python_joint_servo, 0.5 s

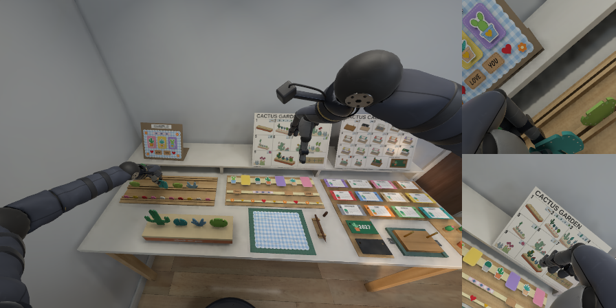R joints 100 46 -71 120 -107 98 -110, 486 -149 468, 0 0 -100, 100 0 0, 96, tips 15 -12 123, 21 106 124, 4 106 125, -13 107 122, -28 104 102. L joints 55 59 -77 76 58 -34 28, 610 417 94, 1 1 -100, -100 1 -1, 0, tips 15 -38 125, 17 -52 126, 7 -44 67, -10 -40 60, -21 -40 54. Torso joints 809. Base. Head 5 41. Camera 134 7 728, 75 6 -66, 8 -100 0
right.servo_j([1.745, 0.796, -1.238, 2.102, -1.859, 1.718, -1.912])
right.gripper.move(0.096)
right.move_thumb(0.015, -0.012, 0.123)
right.move_index(0.021, 0.106, 0.124)
right.move_middle(0.004, 0.106, 0.125)
right.move_ring(-0.013, 0.107, 0.122)
right.move_little(-0.028, 0.104, 0.102)
left.servo_j([0.954, 1.031, -1.341, 1.325, 1.011, -0.597, 0.497])
left.gripper.move(0.000)
left.move_thumb(0.015, -0.038, 0.125)
left.move_index(0.017, -0.052, 0.126)
left.move_middle(0.007, -0.044, 0.067)
left.move_ring(-0.010, -0.040, 0.060)
left.move_little(-0.021, -0.040, 0.054)
torso.move(0.809)
base.move(0.000, 0.000, 0.000)
head.move(0.080, 0.719)

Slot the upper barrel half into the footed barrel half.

left.servo_j([0.968, 1.152, -1.352, 1.513, 1.350, -0.566, -0.004])
left.move_thumb(0.016, -0.046, 0.122)
left.move_index(0.018, -0.044, 0.123)
left.move_middle(0.007, -0.045, 0.064)
left.move_ring(-0.010, -0.042, 0.057)
left.move_little(-0.021, -0.041, 0.053)
base.move(0.000, 0.000, -0.001)
head.move(0.082, 0.721)
